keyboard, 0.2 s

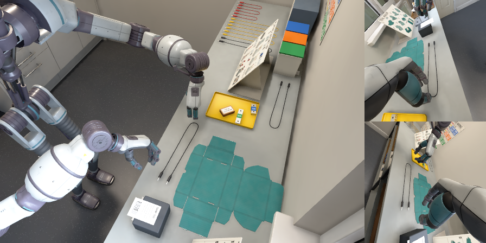R -158 903 500, 20 94 -28, 82 0 57, 30, tips 22 33 153, 30 82 154, 6 84 154. L 35 975 831, 0 98 20, 0 -20 98, 29, tips 21 -33 153, 30 -81 154, 6 -84 154. Base. Camera 1878, -1 79 61, 100 1 0

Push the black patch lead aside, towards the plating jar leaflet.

R> x1 L> d2 f38 s3 i1 e4
